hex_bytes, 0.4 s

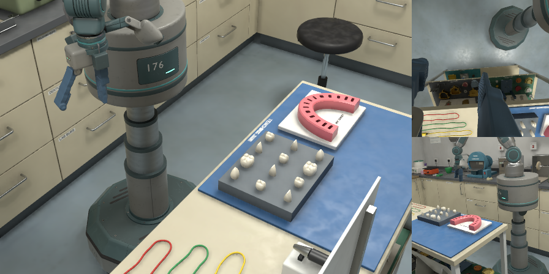R -256 703 1067, 0 100 0, 82 0 57, 90. Base. Camera 1767, 0 61 79, 100 0 0

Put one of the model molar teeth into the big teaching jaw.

7FC7F99D2800800800000800800800
